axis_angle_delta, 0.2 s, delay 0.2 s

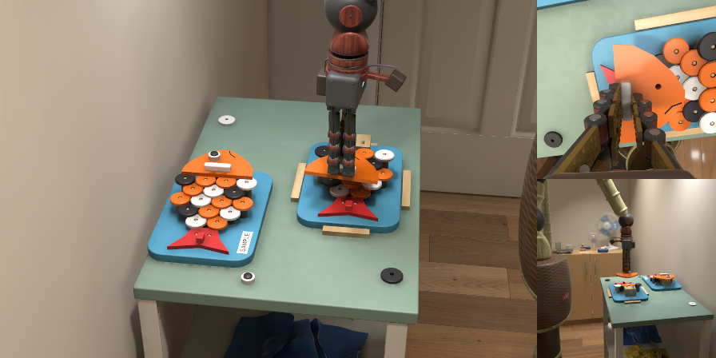R 438 281 890, 0 2 -100, 38 -92 -1, 11. Base. Camera -244 1333 1669, 52 -65 -55, -79 -62 -2

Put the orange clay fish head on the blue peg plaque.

position: 3.7 -8.7 1.3; rotation: -0.17 -0.02 0.99 4.9; gripper: 0.0
base: 0.0 0.0 0.0
